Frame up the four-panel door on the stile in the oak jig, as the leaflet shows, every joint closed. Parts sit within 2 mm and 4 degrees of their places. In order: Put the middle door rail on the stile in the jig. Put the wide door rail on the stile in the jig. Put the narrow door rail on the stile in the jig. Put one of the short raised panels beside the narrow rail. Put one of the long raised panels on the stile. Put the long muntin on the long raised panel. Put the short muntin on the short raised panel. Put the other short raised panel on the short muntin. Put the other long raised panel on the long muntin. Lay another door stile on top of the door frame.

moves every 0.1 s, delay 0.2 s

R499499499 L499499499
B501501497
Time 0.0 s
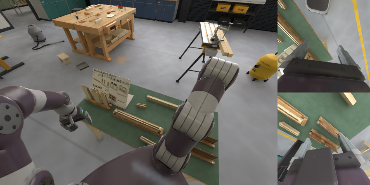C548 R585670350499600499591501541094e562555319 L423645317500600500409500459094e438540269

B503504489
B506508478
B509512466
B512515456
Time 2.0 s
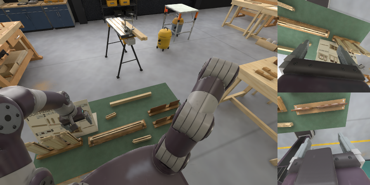C548 R586670350499600499591501541094e563555319 L423645317500600500409500459094e438540269

B503504488
hold
hold
hold
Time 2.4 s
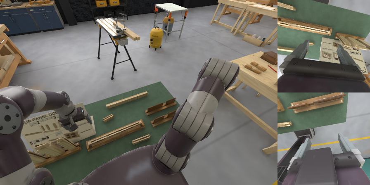C548 R585670350499600499591501541094e563555319 L423645317500600500409500459094e438540269

hold
hold
L485503494500504500460
L470507489500509500500
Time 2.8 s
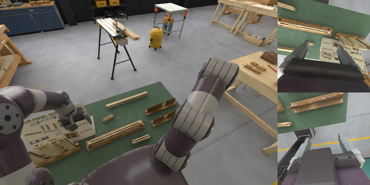C548 R585670350499600499591501541094e562555319 L423645317500600500409500459094e438540269

L460510486500514500500
L457510485500517500500
L458510486500518500500
L462509486500518501500
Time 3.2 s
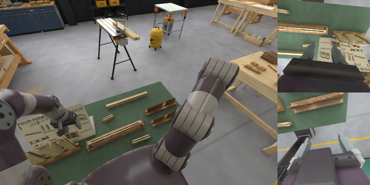C548 R585670350499600499591501541094e562555319 L410648314501600500404501473054e433542269

L465508487500519501500
L466508488500519501500
L467508489500519501500
L467508488500518501500
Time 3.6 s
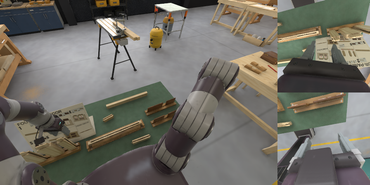C548 R585670350499600499591501541094e562555319 L395652309501600500400501499054e424544270

L468507489500518501500
L469507489500519501500
L470507489500519501500
L470507489500519501500
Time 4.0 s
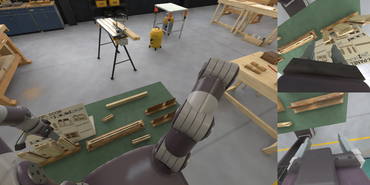C548 R585670350499600499591501541094e563555319 L382655304501600500403501525054e417548270

L469507489500519500500
L469508489500518500500
L469508489500518501500
L469508489500518501500
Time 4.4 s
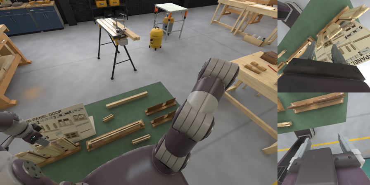C548 R585670350499600499591501541094e562555319 L369658300501600500414501550054e408552270

L467508488500519501500
L465508488500519501500
L464509487500518501500
L463510487500518501500
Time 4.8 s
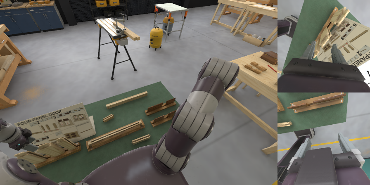C548 R585670350499600499591501541094e563555319 L354662295501600500432501574054e398559269

L461511487500518501500
L462513487500516501500
L468514489500512501500
L477513491500508501500
